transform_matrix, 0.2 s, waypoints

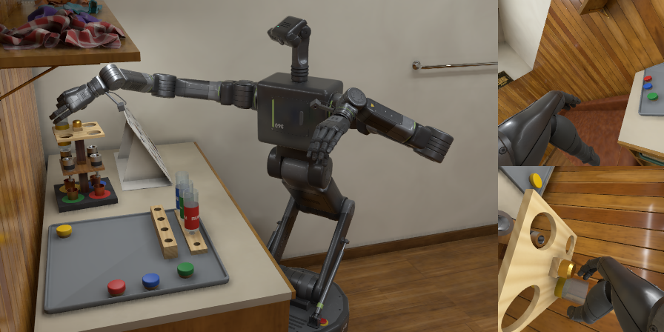R 567 -647 1123, 14 -80 -58, 98 19 -2, 61, tips 15 9 125, 24 85 125, 6 85 126, -10 40 61, -22 40 55. L 497 288 1136, 50 0 -87, -87 0 -50, 96, tips 15 12 123, 21 -106 124, 4 -106 125, -13 -107 122, -28 -104 102. Base. Camera 1766 796 1665, -80 -46 -38, -50 86 1
right matrix: -0.127 0.982 0.137 0.567 0.564 0.185 -0.805 -0.647 -0.816 -0.025 -0.578 1.123; gripper: 0.061; thumb: 0.015 0.009 0.125; index: 0.024 0.085 0.125; middle: 0.006 0.085 0.126; ring: -0.010 0.040 0.061; little: -0.022 0.040 0.055
left matrix: 0.000 -0.869 0.495 0.497 -1.000 0.000 0.001 0.288 -0.001 -0.495 -0.869 1.136; gripper: 0.096; thumb: 0.015 0.012 0.123; index: 0.021 -0.106 0.124; middle: 0.004 -0.106 0.125; ring: -0.013 -0.107 0.122; little: -0.028 -0.104 0.102
base: 0.000 0.000 0.000

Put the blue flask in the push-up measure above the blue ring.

right matrix: -0.127 0.982 0.138 0.567 0.564 0.186 -0.805 -0.647 -0.816 -0.025 -0.577 1.131; gripper: 0.062; thumb: 0.015 0.008 0.125; ring: -0.010 0.040 0.063; little: -0.021 0.040 0.057
left matrix: 0.000 -0.869 0.495 0.497 -1.000 -0.001 -0.001 0.288 0.001 -0.495 -0.869 1.136
